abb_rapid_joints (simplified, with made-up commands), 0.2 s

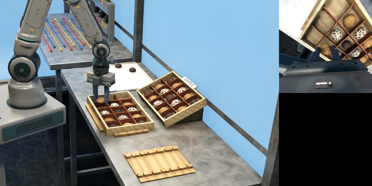R joints 37 12 3 142 -1 26 -58, 317 -168 918, 1 0 -100, 43 -90 1, 39. Torso joints 523. Base. Camera -678 -1529 1706, 61 68 -41, 76 -65 4
MoveAbsJ [36.6,11.8,3.4,141.7,-1.0,25.9,-57.8], v10, fine, tool0;
g_MoveTo 38.7;
Set_torso [523.0];
Set_base [0.0,0.0,0.0];

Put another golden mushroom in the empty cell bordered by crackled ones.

MoveAbsJ [36.9,12.1,3.0,142.0,-1.4,25.3,-58.1], v40, fine, tool0;
g_MoveTo 37.4;
